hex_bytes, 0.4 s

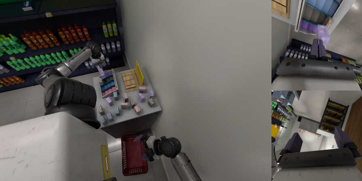R 29 654 16, -74 68 -1, 41 44 -80, 94. L -290 661 613, 1 100 -1, -86 0 -52, 1. Base. Head 74 60. Camera 894, 0 87 50, 100 0 0

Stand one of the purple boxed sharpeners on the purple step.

8008008008008008000006748F888D7F47F3A93FE9800800800800800
